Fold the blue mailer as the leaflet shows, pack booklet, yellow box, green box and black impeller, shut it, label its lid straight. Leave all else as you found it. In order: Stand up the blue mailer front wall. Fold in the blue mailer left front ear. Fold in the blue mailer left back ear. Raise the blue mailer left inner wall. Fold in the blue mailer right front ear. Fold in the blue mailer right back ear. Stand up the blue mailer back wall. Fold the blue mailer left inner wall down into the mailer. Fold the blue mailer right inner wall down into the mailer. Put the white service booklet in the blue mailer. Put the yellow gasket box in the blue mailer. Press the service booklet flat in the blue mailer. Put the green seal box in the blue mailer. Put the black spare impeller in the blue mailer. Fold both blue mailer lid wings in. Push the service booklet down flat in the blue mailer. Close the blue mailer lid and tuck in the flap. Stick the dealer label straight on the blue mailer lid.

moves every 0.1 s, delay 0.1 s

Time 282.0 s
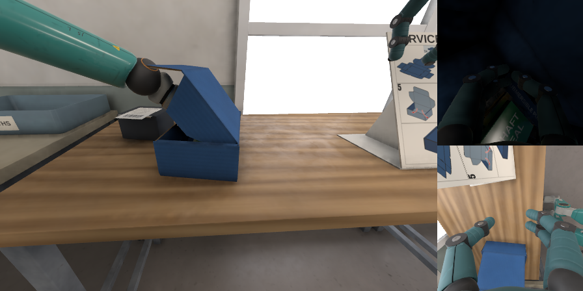C526 R577497328500600508497508400052t500465646i512534647m488534647e625446266 L505542353577562513550453428001t500511646i512490647m488495644e412476297 E499526

L502506503m500490504
L502505506m500488505
L502505508m500486506
L502505510m500484506
L501505508m500484506
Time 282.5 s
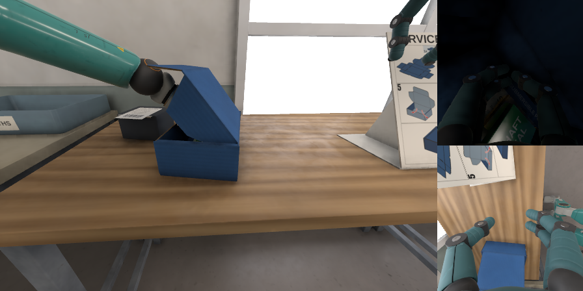C526 R577497328500600508497508400052t500465646i512534647m488534647e625446266 L506543356577562513550452428002t500511646i512490647m488493646e415478298 E499526

L501504508
L501505508m500485505
L501505507
L500505504m500484505
Lm500483505
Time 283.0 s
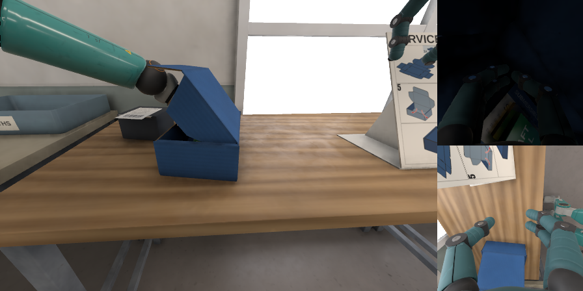C526 R577496328500600508497508400052t500465646i512534647m488534647e625446266 L507543359577562512550452428002t500511646i512490647m488493646e418479298 E499526

hold
Lm500482505
Lm500481505
Lm500480505
L500501501
L499501501m500479505
L496500500503502501500t500502500i500498500m500479504
L492498498506506501500
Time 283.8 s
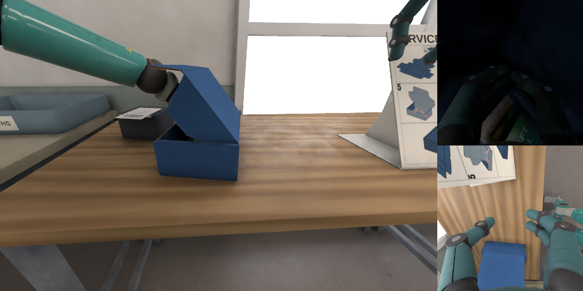C526 R577497328500600508497508400052t500465646i512534647m488534647e625446266 L506542359577562512549453427006t500511646i512490647m488486647e417479298 E499526

L489495495510511501500t500504500i500496500m500481503
L488494492514515501500m500486502
L487494492515516501500t500505500i500495500m500490500
L489494492513514501500m500501499
L490496493510511502500t500505500i500495500m500509497
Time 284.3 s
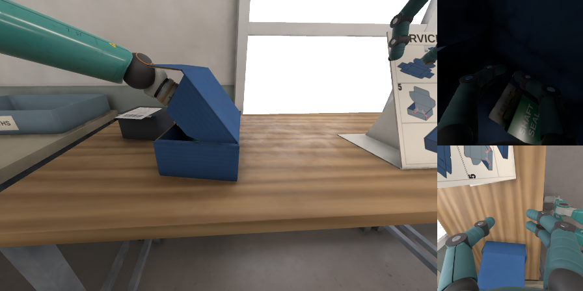C526 R577496328500600508497508400052t500465646i512534647m488534647e625446265 L500539355578562508530474408023t500517646i512485646m488469649e410479295 E499526

L492497494508508503500m500511497
L492498495507506503500t500505500i500495500m500506498
L492497495507506503500i500496500
L492498496507506503500t500506500i500494500m500497500
L493497495507506502500t500504500
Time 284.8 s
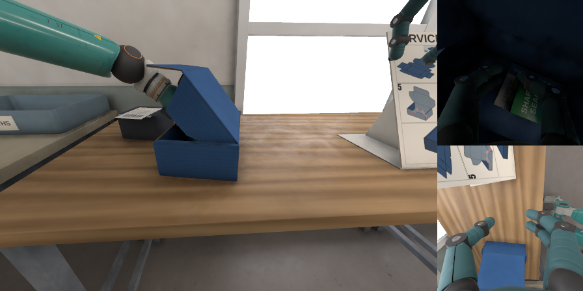C526 R577496328500600508497508400052t500465646i512534647m488534647e625446265 L496537353576565507519489402028t500523646i512478647m488477647e406477294 E499526

L493497495506506502500t500506500i500494500m500495500
L493497495506506503500t500504500
L493497495506506504500t500505500i500494500m500495500
L493498494505505504500i500496500
L493499494504505504500t500505500i500495500m500494500
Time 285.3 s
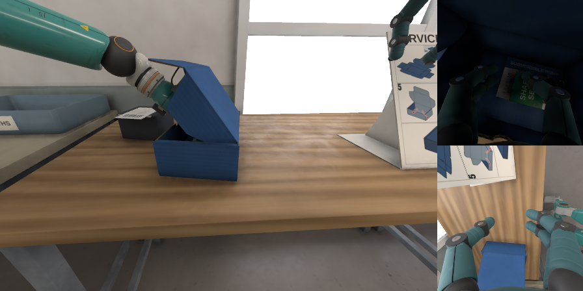C526 R577497328500600508497508400052t500465646i512534647m488534647e625446265 L492536350573568507509501400042t500530646i512471647m488471647e402474292 E499526

L493499494503504504500
L493498494503504504500t500506500i500494500m500494500e496488499
L493497494504504504500
L493497494504504504500t500506500i500494500m500495500
L493498494503504504500
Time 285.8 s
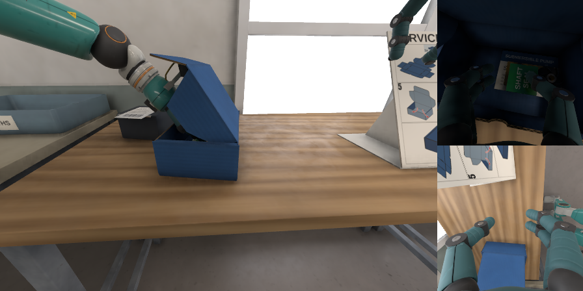C526 R577496328500600508497508400052t500465646i512534647m488534647e625446266 L488535346568573506501508400055t500537646i512464647m488464647e399468291 E499526

L494499494503505505500t500505500i500494500m500494500
L494499495503504505500t500504500i500496500
L494500496502504505500t500506500i500494500m500494500
L494503497501504505500
L495504498501504506500t500505500i500495500m500495500
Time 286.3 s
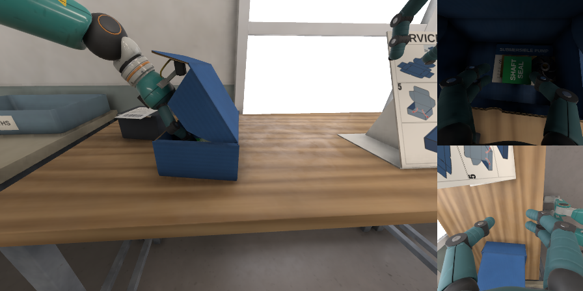C526 R577496328500600508497508400052t500465646i512534647m488534647e625446266 L484535344561579505492512401070t500544646i512457647m488457647e399465291 E499526

L496504499502503506500
L498505499503504507500
L500507498504505509500
L502507499506506510500
L503509499507507511500
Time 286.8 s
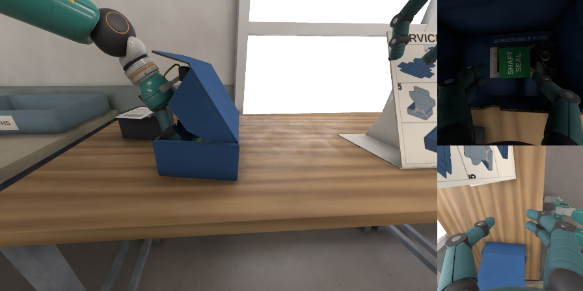C526 R577496328500600508497508400052t500465646i512534647m488534647e625446266 L483538343549587506481517403075t500547646i512454647m488454647e403461293 E499526

L503509499506506509500
L503507499504504507500
L502504499502503504500
L500502500501501502500
hold
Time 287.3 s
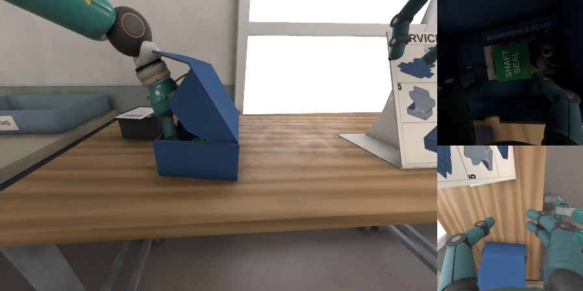C526 R577496328500600508497508400052t500465646i512534647m488534647e625446266 L484541343540591508472521406075t500547646i512454647m488454647e407459295 E499526

L500502500
hold
L501502500500499499500
L501502500499498498500
L503502501499497496500
L505502502499495494500
L506502503499494493500
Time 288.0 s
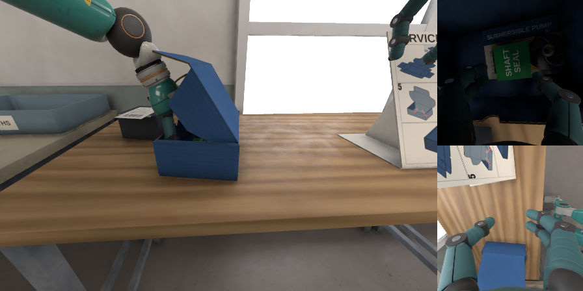C526 R577496328500600508497508400052t500465646i512534647m488534647e625446266 L485541343543590508476520405076t500547646i512454647m488454647e406460295 E499526

L506502504499495493500
L506502505499496493500
L507502505499496493500t500499500
L508502504500496493500
L508502504500497493500
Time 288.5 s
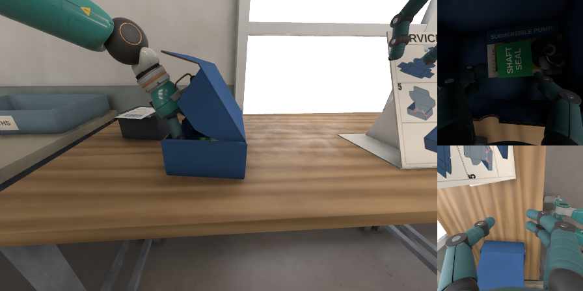C526 R577496328500600508497508400052t500465646i512534647m488534647e625446266 L488541345552585510486520403076t500548645i512454647m488454647e405464295 E499526

L507503504499497493500
L508504504499497493500t500498500
L508504503500498494500
L505504503500499496500
L504504502500499498500
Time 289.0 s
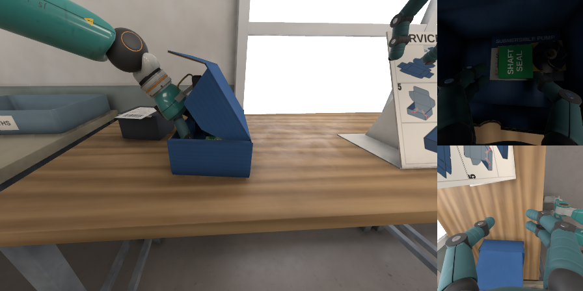C526 R577496328500600508497508400052t500465646i512534647m488534647e625446266 L492541347560579510491519402076t500547645i512454647m488454647e405469294 E499526

L502503501e501499500
Le501498500
hold
hold
Lt500499501
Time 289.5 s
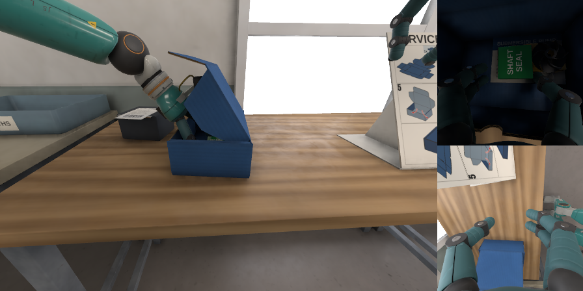C526 R577497328500600508497508400052t500465646i512534647m488534647e625446266 L493542347561579510492518402075t500547645i512454647m488454647e405469295 E499526

R495503500501499499500
R487507500502499498500
R473515499503497496500
R459523498504495493500
R450528498505495491500
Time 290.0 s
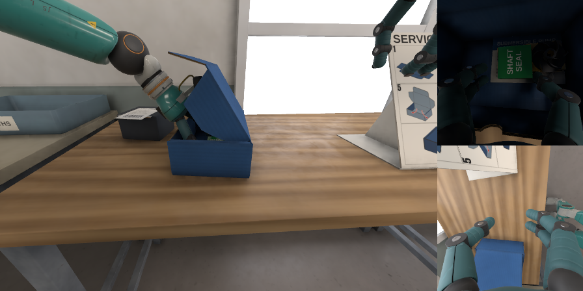C526 R566503327506599513503513401052t500465646i512534647m488534647e621449272 L492542347561579510492518402075t500547646i512454647m488454647e405469295 E499526

R447529498506495491500
R446528498506494491500e461512540
R445529498505494491500e451512541
R447529499505494491500e448514537
R453528501505495492500
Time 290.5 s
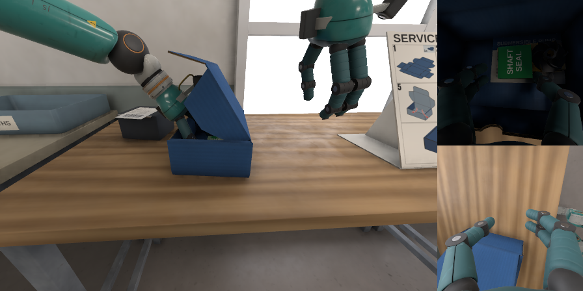C526 R537518326521595524516521404052t500465646i512534647m488534647e597456294 L493541347561579510492518402075t500547646i512454647m488454647e405469295 E499526

R462526506504497494500
R473524514502498497500
R483522519
R488521520
R489517518
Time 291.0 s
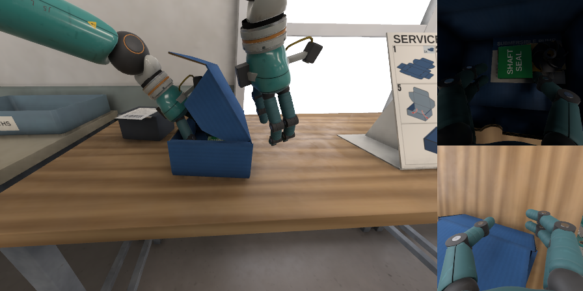C526 R523531333526592528521523405052t500465646i512534647m488534647e580464301 L492542347561579510492518402075t500547646i512454647m488454647e405469295 E499526

R490513515
R491509510
R492506507 Lt500500499
R495504504 L502502501501499499500
R497503502 L504501502500499498500
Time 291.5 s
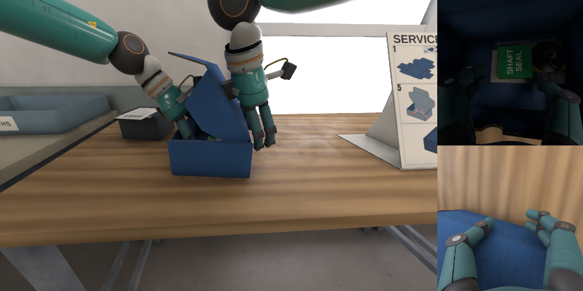C526 R519536338526592528520524405051t500466645i512534647m488534647e575468303 L493542347561579510492519402075t500547645i512454647m488454647e405469295 E499526

R498502501 L505501503500499498500
Rt500498500 L506501504500499498500
L507501504500499497500t500500501
L508501504499499497500
L507501504499499498500
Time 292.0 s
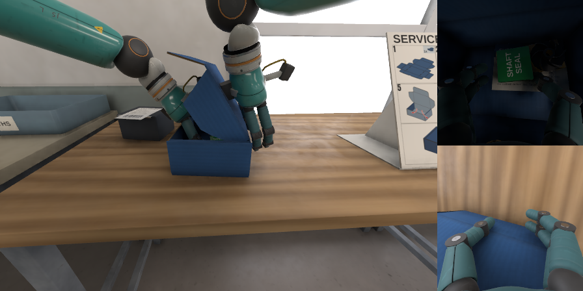C526 R519536339526592529520524405052t500465645i512534647m488534647e575468303 L496542349564576510494517402076t500548645i512454647m488454647e407472295 E499526

L505501503499499498500
L503501502
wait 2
Rt500498501
hold
L499499500502499498500
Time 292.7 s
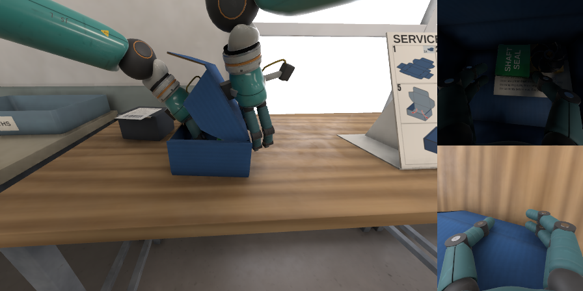C526 R519536339526592529520524405053t500464646i512534647m488534647e575468303 L497542350565575509495516401076t500547646i512454647m488454647e408473296 E499526

L497495499505498496500
Rt500499500 L494491499506496492500t500499500i500501500m500501500
L489486500505494489500t500493500i500505500m500504500
L485484500502494487500t500487499i500510499m500509499
Rt500501500 L483482502497495487500t500498500i500502500m500502500
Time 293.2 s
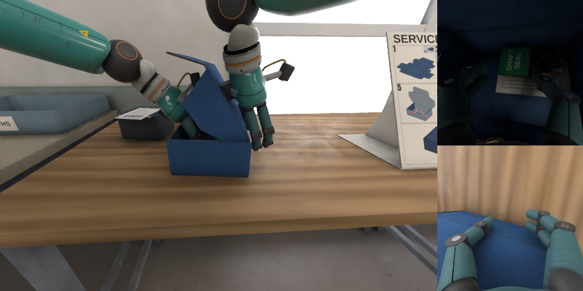C526 R518536338525592529520524405054t500463646i512534647m488534647e575468303 L494537350573565520504524403070t500544646i512457647m488456647e398475290 E499526

L482481502492495488500t500499500i500502500m500502500
L482479503491496491500t500502500
L481477503491496494500
Rt500501499 L480475502491495496500e488485493
L480474502490494498500t500498500i500501500m500501500
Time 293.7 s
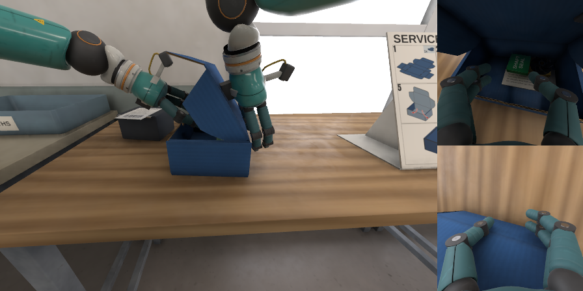C526 R518536338525592529520524405054t500463646i512534647m488534647e575468303 L484525351582554518516509402064t500541645i512460646m488459647e389475284 E499526

Rt500501499 L480474502489494500500t500493500i500505500m500505500
Rt500501500 L478471502487492502500t500498500i500502500m500502500
L475468502483489504500t500493499i500506499m500506499
L476466502480486506500t500499500i500501500m500501500
L480468501480484508500t500495500i500504500m500504500
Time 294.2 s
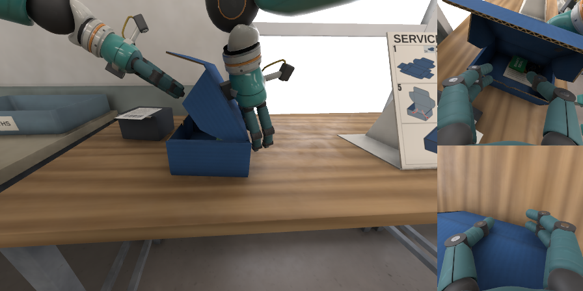C526 R518536338526592528521524405053t500464645i512534647m488534647e575468303 L472509352577561517533485407054t500535645i512464646m488464646e385460281 E499526

L486469501480483509500t500502500i500500501m500501500
L492471499480482510500t500502500
L499474499481482511500e517463505
L506477498482482513500e523466509
L513479498483481514500e529470510
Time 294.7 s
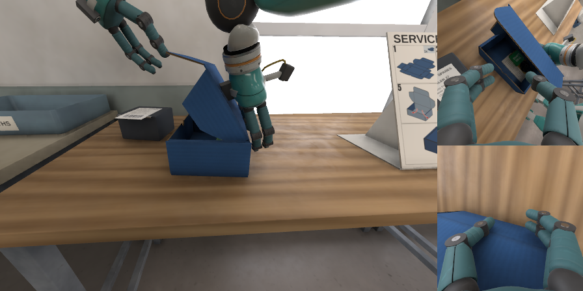C526 R519536338526592528521524405053t500465645i512534647m488534647e575468303 L467494351559579514564464432053t500536645i512465647m488465646e392441282 E499526

L518482497484480514500e534471512
L523486496485480515500
L528484497487480515500
Rt500500501 L531490496489480516500
L533492496490480516500
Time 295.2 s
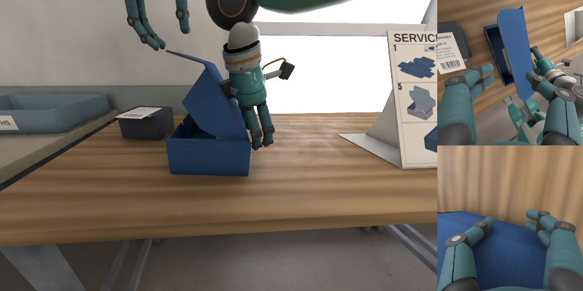C526 R518536338526592528521524405052t500465645i512534647m488534647e575468303 L478485349531595506592471472054t500536645i512465647m488465646e415427289 E499526

L530493496492483513500
L523496497495488510500
Rt500499500 L513497498497493506500
L505499499
Rt500499499
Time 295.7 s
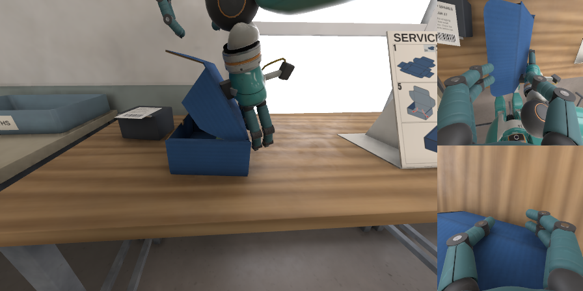C526 R518536338526592528521523405053t500465646i512534647m488534647e575468303 L490482347512599500599488496054t500536645i512465647m488465646e432424292 E499526

L500500500500500500500
hold
hold
L501504501
L502508501
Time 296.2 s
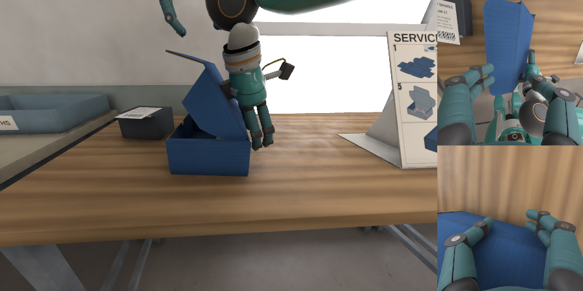C526 R518536338526592528521524405053t500464645i512534647m488534647e575468303 L490483347512599500599488496054t500536645i512465647m488465646e433424292 E499526

L503513500500501501500
L504517500
L503520499499500500500e502505503
L500520499499500498500
L497519500500500496500
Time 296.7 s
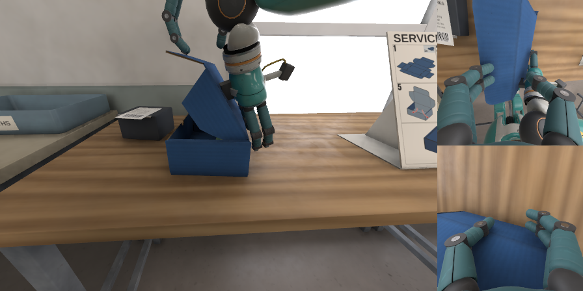C526 R518536338526592529521524405053t500464645i512534647m488534647e574468303 L491492347512599500599488496054t500536645i512465647m488465646e433427293 E499526

L494521500500500495500t500497500i500504499m500503500
Rt500501500 L495519500500500494500t500496500
L497519500499500493500t500492499i500507499m500506499
L500519500499500493500t500487497i500510498m500511498
L501518500500500494500i500510499
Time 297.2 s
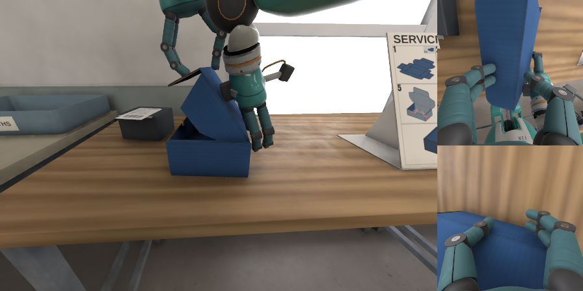C526 R518536338526592528521524405053t500464645i512534647m488534647e575468303 L490502347522597499597477496041t500528644i512470646m488469646e425433295 E499526

L502516500500500495500t500489498i500511499m500511499
Rt500500501 L502513500500500496500t500497500i500506500m500506500
L503510500500500497500t500504502i500501501m500501501
L502507500
L502504500t500504501i500499500
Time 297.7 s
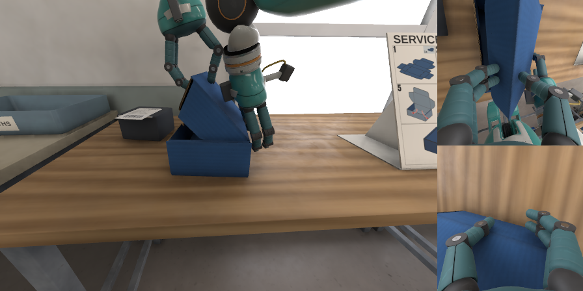C526 R519536338526592528521524405053t500464646i512534647m488534647e575468303 L490508347528596499596472496034t500525644i512473646m488473646e422437296 E499526

Lt500503501m500500501
hold
Rt500501499 Lt500502501i500500501
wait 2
L500500500
Li500501500
Lm500502500
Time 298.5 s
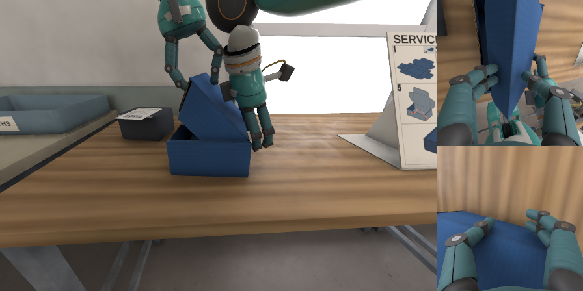C526 R519536338526592528521524405052t500465645i512534647m488534647e575468303 L490508347528596499596472496039t500528645i512472647m488472647e422437295 E499526

Li500502500
hold
Rt500499500 L502501500
L503502500m500503500
L504502499500500499500i500502500
hold
Lm500503499
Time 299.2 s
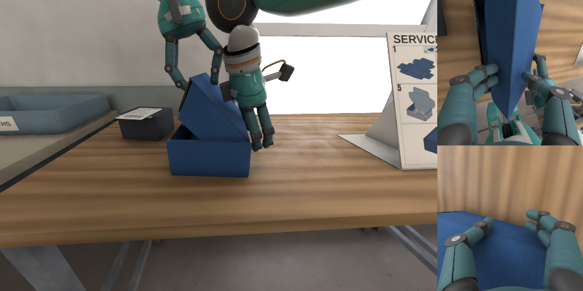C526 R519536338526592528520523405053t500464645i512534647m488534647e575468303 L490508347529596499596471496038t500528645i512472647m488472647e422437296 E499526

hold
Li500503500
L501502500499500499500
L500504500499500497500
Rt500500501 L497507500500500494500t500499500m500501500
L493512499499500489500t500495499i500504499m500503500
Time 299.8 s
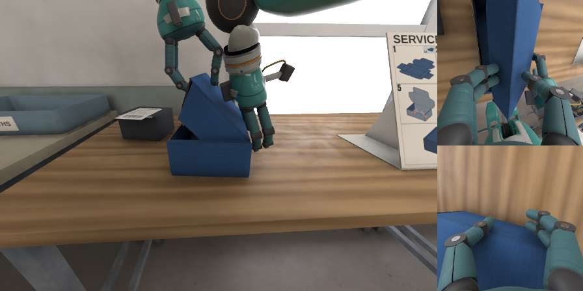C526 R519536338526592528520524405053t500464645i512534647m488534647e575468303 L489509347533595499594467496037t500528645i512474647m488474646e419439295 E499526

L491516499499500485500t500499500i500501500m500500501
L491518499499500483500m500500501
L491519499499500483500
L492520499499500483500m500501500
Rt500500499 L492519500499500486500t500503500i500497500m500498500
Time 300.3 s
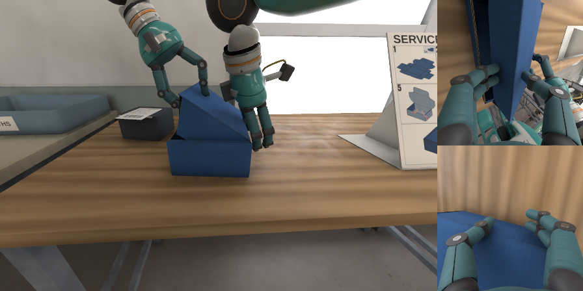C526 R519536338525592529520524405053t500464646i512534647m488534647e575468303 L484518347558581498581442497036t500527645i512474647m488473647e404452293 E499526

L493514500500500494500t500504500
L493509500500500503500t500506500i500494500m500495500
Rt500499500 L494504499500501512500t500505500i500494500m500495500
L494502499501501519500t500506500i500492500m500493500
L493503500501500523500i500496500m500496500e526472507
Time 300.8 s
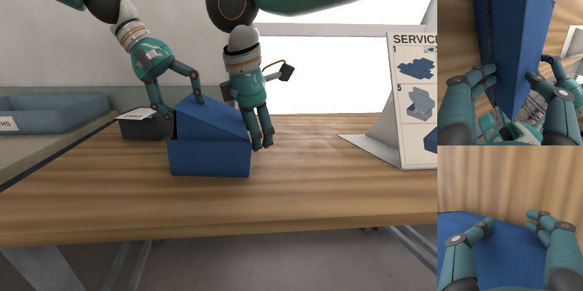C526 R518536338526592528520524405053t500464645i512534647m488534647e575468303 L480522347550587498587450496052t500537646i512467647m488467647e405451293 E499526

L493506500500500523500i500499500m500498500e531475508
L495508501500500521500t500499500
L495509501501500518500t500497500m500501500
L496509500501500515500t500496500
L498509500501500512500t500495500
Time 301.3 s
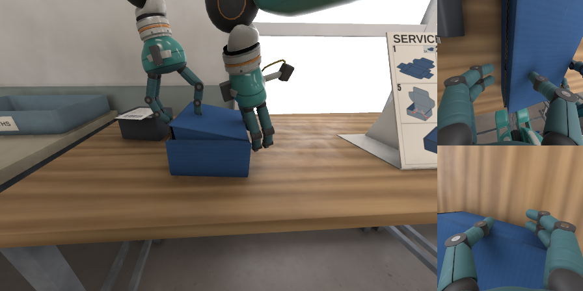C526 R518536338526592528521524405053t500464645i512534647m488534647e574468303 L477525347517599499599483497057t500540646i512465647m488466647e419442297 E499526

L499508500500500508500t500494500
L499505501500500505500t500494500
hold
Lt500495499
hold
